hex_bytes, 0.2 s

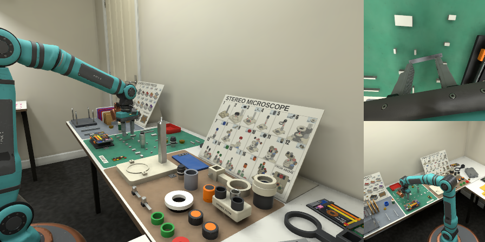R -289 366 1187, -1 100 0, -64 -1 -77, 42. Base. Camera 1182, 0 24 97, 100 0 0

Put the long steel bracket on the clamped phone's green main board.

80780085E8008008009EA800800800
